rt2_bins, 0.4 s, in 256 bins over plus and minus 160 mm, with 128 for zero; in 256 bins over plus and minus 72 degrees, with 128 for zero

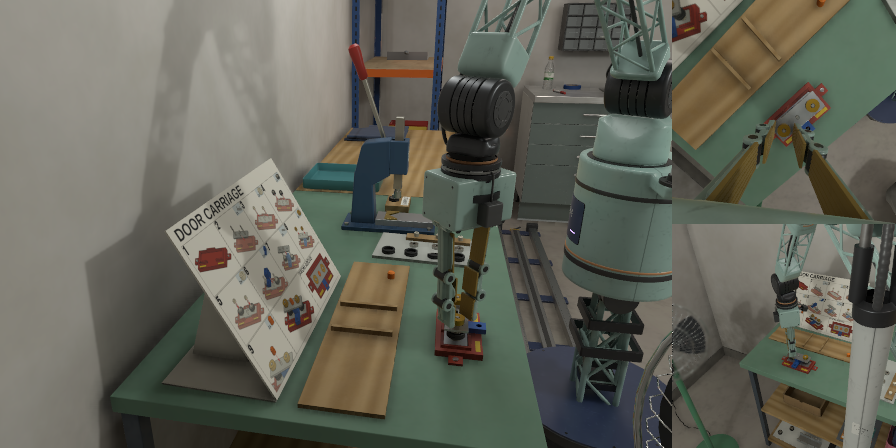R 461 651 878, 0 0 -100, -77 -63 0, 34. Base. Camera 505 1465 1338, 19 -91 -36, -98 -20 -1

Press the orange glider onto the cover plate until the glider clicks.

0 138 112 143 128 128 125 205 128 128 128
